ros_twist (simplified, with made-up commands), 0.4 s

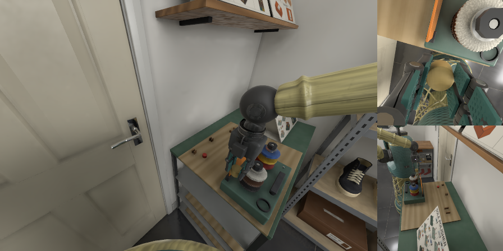R 441 56 208, 1 1 -100, -26 -97 -1, 32. Camera 125 47 560, 70 45 -56, 54 -84 0

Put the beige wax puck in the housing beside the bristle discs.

twist: {linear: {x: -0.051, y: -0.102, z: -0.130}, angular: {x: -0.01, y: -0.02, z: 1.39}}
gripper: {position: 0.000}
